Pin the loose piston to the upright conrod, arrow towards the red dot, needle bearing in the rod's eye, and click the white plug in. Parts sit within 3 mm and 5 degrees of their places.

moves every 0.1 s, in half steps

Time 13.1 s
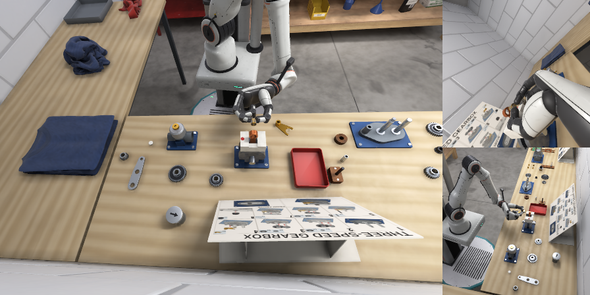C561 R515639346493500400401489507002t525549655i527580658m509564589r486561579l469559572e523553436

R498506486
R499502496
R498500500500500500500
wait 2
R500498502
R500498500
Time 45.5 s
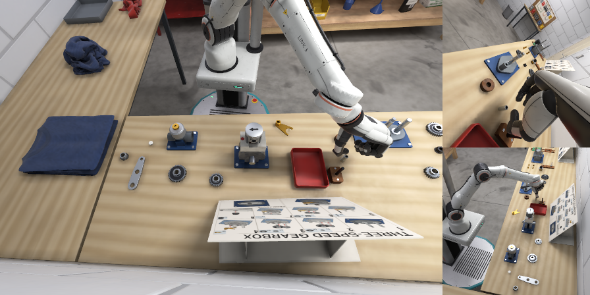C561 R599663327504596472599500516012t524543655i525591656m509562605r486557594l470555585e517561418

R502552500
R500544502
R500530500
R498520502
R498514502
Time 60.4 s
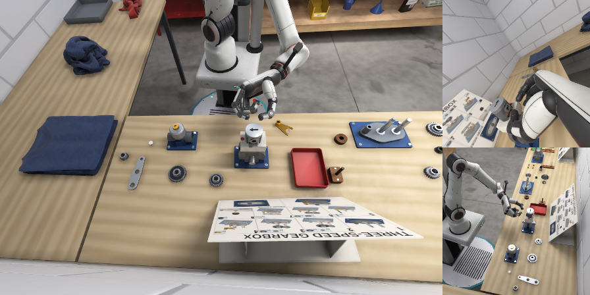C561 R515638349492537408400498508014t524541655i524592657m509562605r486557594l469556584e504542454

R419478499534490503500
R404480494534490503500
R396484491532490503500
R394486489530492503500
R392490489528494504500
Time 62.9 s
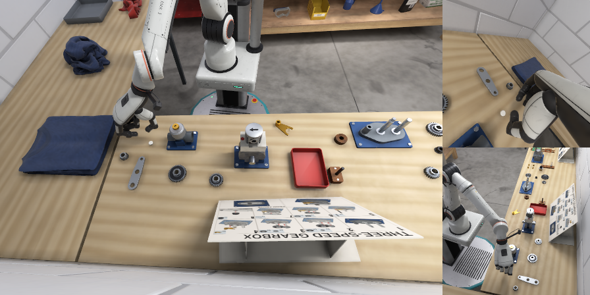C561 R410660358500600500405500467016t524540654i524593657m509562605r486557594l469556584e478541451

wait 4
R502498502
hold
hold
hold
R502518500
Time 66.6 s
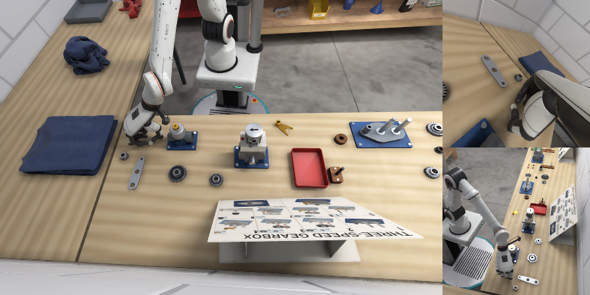C561 R410678357500600500405500468005t524546654i525583657m509562605r486557594l469556584e474544441

Rt500503500i500494500
Rt500504500i501494499
Rt500499500i500499499
Rt501503498i501497498m500500499r500500499l501500499
Rt501507496i501494496m500500495r500500496l501501496
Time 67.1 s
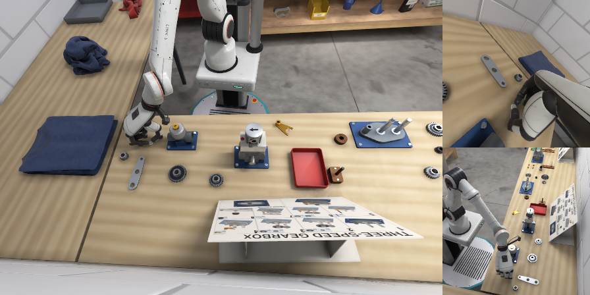C561 R410678357500600500405500468002t524547655i526579657m509562604r486557593l470556584e474544441

Rt501509496i501492496
Rm500500495r500500496l501501496
Rt501510496i502491496m500500496r500500496l501501497
R502494500m500500496r500500496l501501497
R504474501496502501500m500500496r500501496l500501497
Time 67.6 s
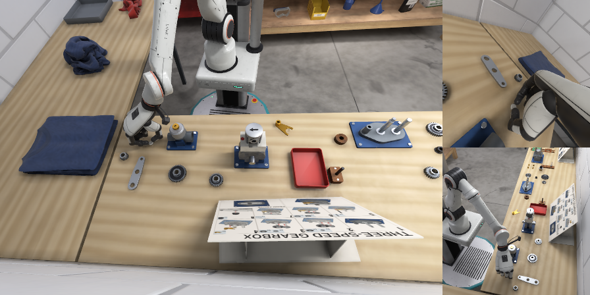C561 R410677357500600500405500468002t524547655i526579657m509562596r486557587l470558578e474544441

R506448501491502503500m500500496r500501496l500500497
R514424502484508501500m500500496r499501496l500501497
R524410500476516500500m500500496r499501496l500501497
R537408496469518501500
R548412494467518501500m500501497r500502498l500501498
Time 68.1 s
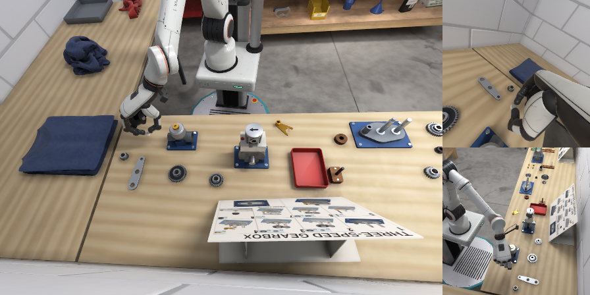C561 R417655355496597478402492480002t524547655i526579657m509562591r486559581l469559573e482540458

R558420491468518499500
R567426487468516499500
R577432486466512498500t502510496m500501500r499502499
R585440486464510498500
R591450486464508496500
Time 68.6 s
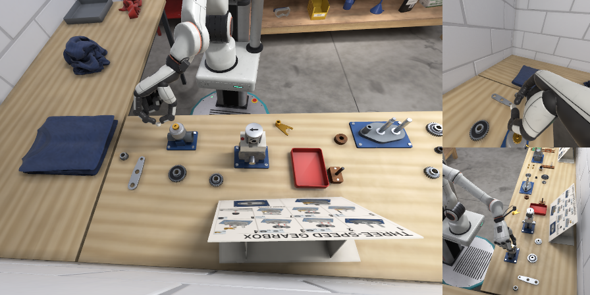C561 R437636350491585448401488497003t524548655i526580657m509564589r485561580l469560572e489539477

R597460487466508495500
R601470492466506495500
R606478495466504495500
R609490500466502497500
R609498500468500497500
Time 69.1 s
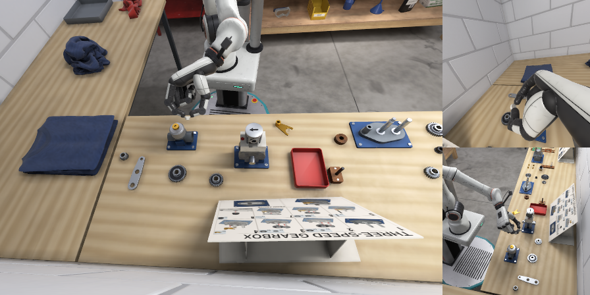C561 R465628348489565424401490506003t524548655i526580657m509564589r485561580l469560572e484540484

R609508504468498497500
R610516508468498497500
R610524510468498497500
R606530511468496499500
R598534510466496498500
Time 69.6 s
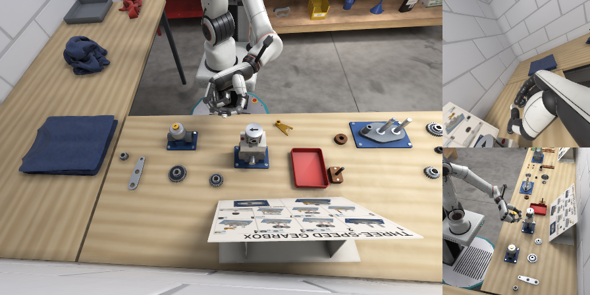C561 R494631350490539408401494508003t524548655i526580657m509564589r485561580l469560572e489539467

R590538509466496498500
R581538503464496498500
R569534499464496498500
R550528494468498499500
R534522491470498497500
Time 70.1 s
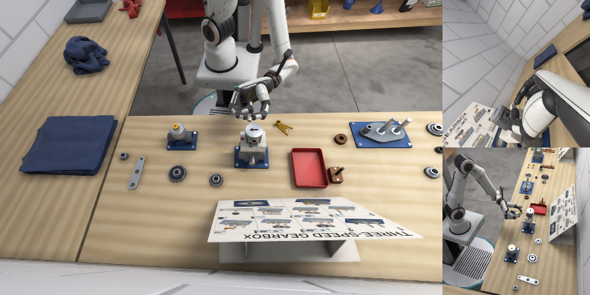C561 R513638349491508401400497509003t524548655i526580657m509564589r485561580l469560572e515547444

R518516487478498496500
R508508485488500496500
R504502488
R501500494
hold
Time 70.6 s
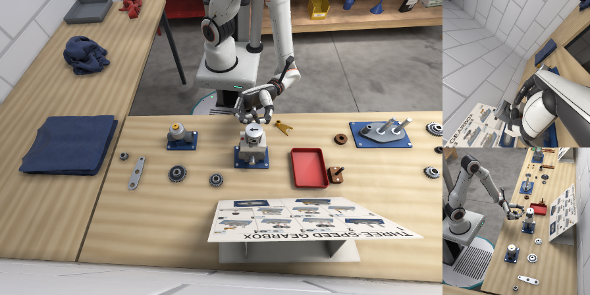C561 R516640346491500400400500509003t524548655i526580657m509564589r485561580l469560572e522552437

hold
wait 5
R495500495
R493500491
R496500489
R499500492
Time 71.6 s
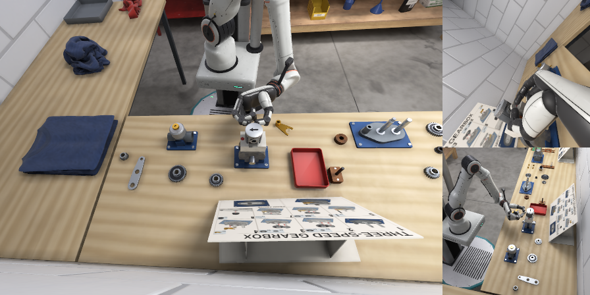C561 R515640344491500400400500509003t524548655i526580657m509564589r485561580l469560572e522552436

R499500496
hold
R498498500
hold
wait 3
R498500498
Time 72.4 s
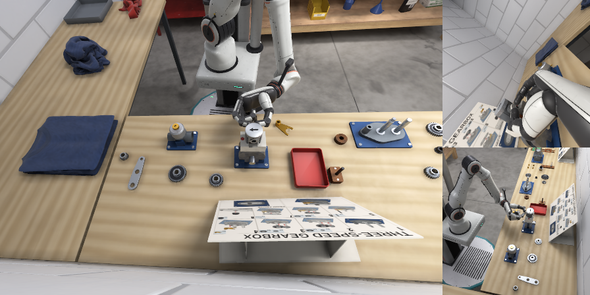C561 R515640343491500400400500509003t524548655i526580657m509564589r485561580l469560572e522553436

R499500496
R499498496
R499498496
R499498494498500500500
R497498491
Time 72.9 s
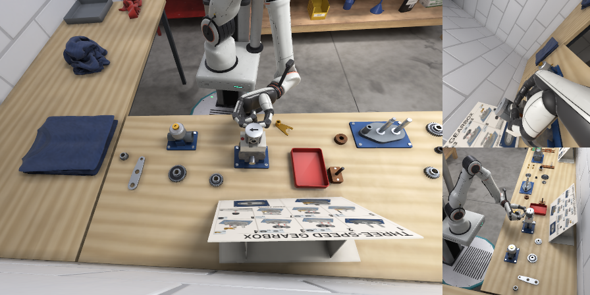C561 R515640342491500400400500509003t524548655i526580657m509564589r485561580l469560572e522553435

R498498489
R498498488
R498498486
R499498484
R499498484
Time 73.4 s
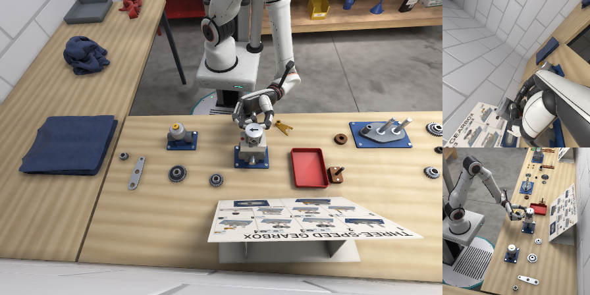C561 R515640341491499400400500509003t524547654i527579656m509564589r485561580l469560572e522554434

R499498484
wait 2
R499498492
R500498498
R500498502
R499498506
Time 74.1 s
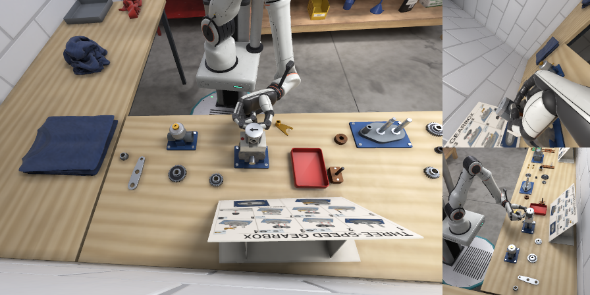C561 R515640341491499400400500509003t524547655i526579657m509564589r485561580l469560572e522553434

R499498506
R499498506t501510496i501490495r500500499
hold
R497500504
R497500504
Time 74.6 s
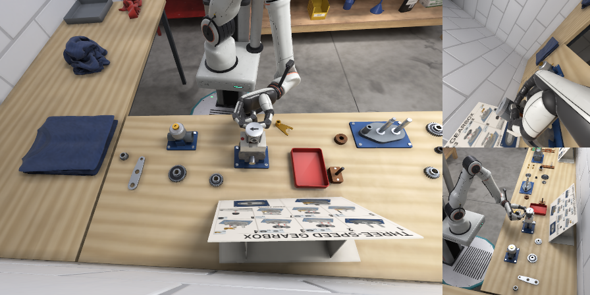C561 R515640342491499400400500509003t524547655i526579657m509564589r485561579l469560572e522553435

hold
hold
Rt501507497i501493496
Rt500503499i500497499
Rt500499500i500501500
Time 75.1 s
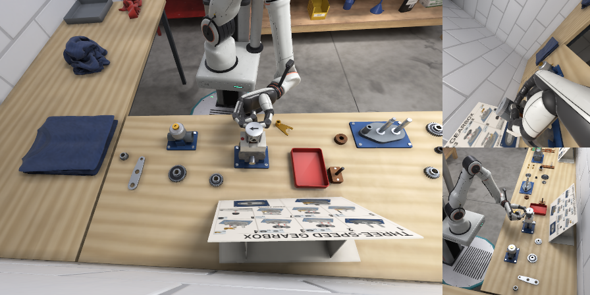C561 R515640342491499400400500509003t524547655i526579657m509564589r486561579l469560572e522553435

Rt500498500i500502500
Rt500497500i500503500
Rt500495500i499508500m500499505r500498503l501498503
Rt500498499m500499508r500499505l500498505
Rt500501499i499505499m499499508r500496506l501497508
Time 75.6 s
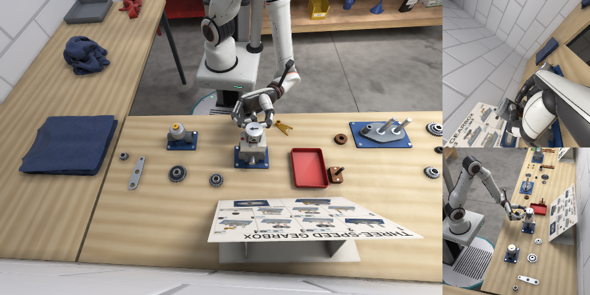C561 R515640342491499400400500509010t524543655i525586657m509563594r486559582l469558575e522553435

Rm499500508r500498508
Rm500500503r500500505l500500504
R499498506m500500503r500501505l500500502
R500498526i500499500m500500503r500500503l500500502
R502496551r500500503l501500502
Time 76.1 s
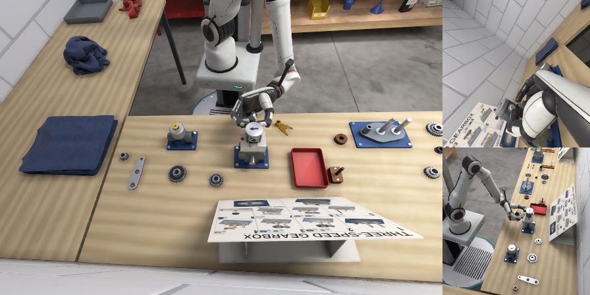C561 R515640344491499400400500509009t524545654i525588657m509562601r486558591l469556582e522553436

R503484571m500500503r500499502l501500502
R503472582m500500503r500499502
R501472569l501499501
R501478547
R500488524
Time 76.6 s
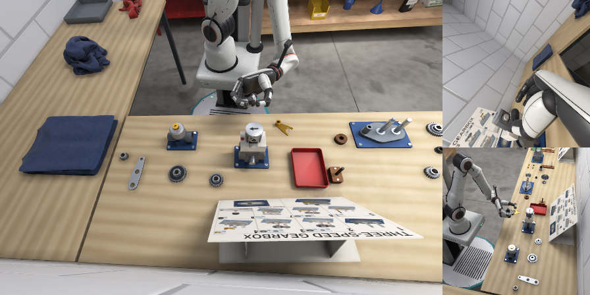C561 R516635362491500400400500509009t524545654i525588657m509562605r486557594l470556584e518547448

R499494508
hold
hold
hold
hold
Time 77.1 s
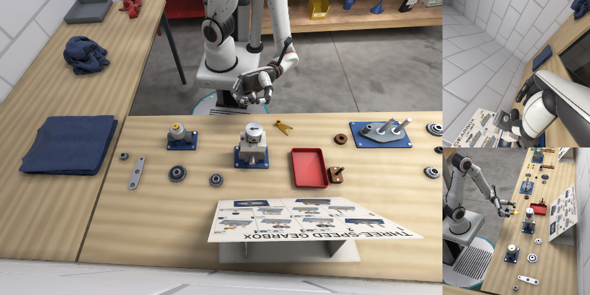C561 R516634363491499400400500509009t524545654i525588657m509562605r486557594l470556584e518547449

hold
hold
hold
hold
hold
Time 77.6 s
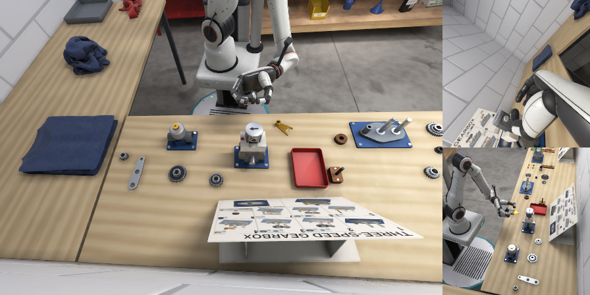C561 R516634363491499400400500509009t524545654i525588657m509562605r486557594l470556584e518547449

done
